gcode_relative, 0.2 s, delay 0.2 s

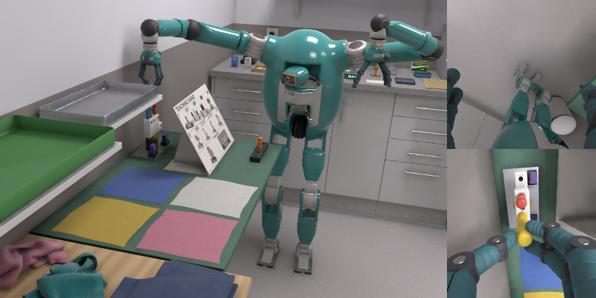R 475 -593 297, -1 0 -100, 3 100 0, 6, tips 0 -12 146, 12 12 147, -12 10 147. L 340 296 354, 0 0 -100, 50 -87 0, 126, tips 0 75 145, 12 -74 147, -12 -74 147. Base. Camera 2300 161 776, -91 -22 -36, -24 97 3

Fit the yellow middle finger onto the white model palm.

T1 G91 G1 X-0.7 Y-0.7 Z-8.2 A0.4 B0.0 C0.0 S0.0
